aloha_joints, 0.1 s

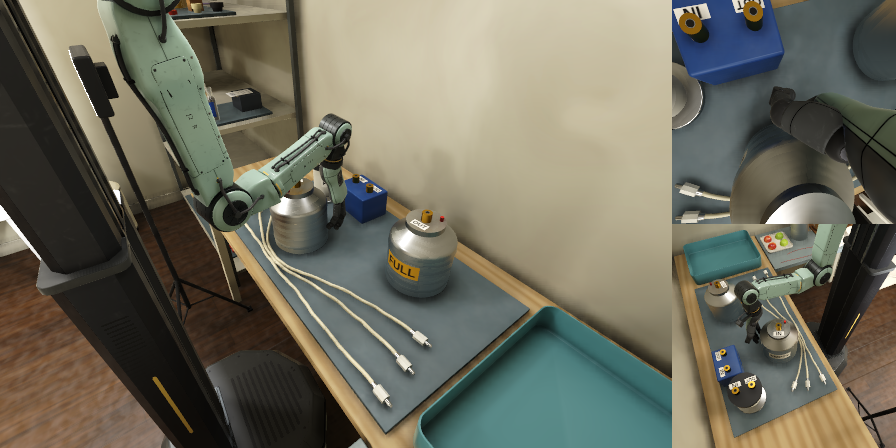R joints -14 1 107 9 -111 68, 413 166 138, -45 56 -69, 44 -54 -72, 27, tips 68 107 85, 30 144 141, 5 163 139, -17 140 141. Torso joints 790. Base. Camera 36 -621 712, 39 69 -61, 86 -51 -2
[-0.242, 0.009, 1.871, 0.155, -1.937, 1.181, 0.24, 0.068, 0.107, 0.085, 0.030, 0.144, 0.141, 0.005, 0.163, 0.139, -0.017, 0.140, 0.141, 0.790, 0.000, 0.000, 0.000]

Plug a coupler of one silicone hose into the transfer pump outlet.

[-0.164, 0.000, 1.874, 0.251, -1.919, 1.234, 0.24, 0.068, 0.106, 0.085, 0.030, 0.144, 0.141, 0.005, 0.163, 0.139, -0.017, 0.138, 0.142, 0.790, 0.000, 0.000, -0.001]
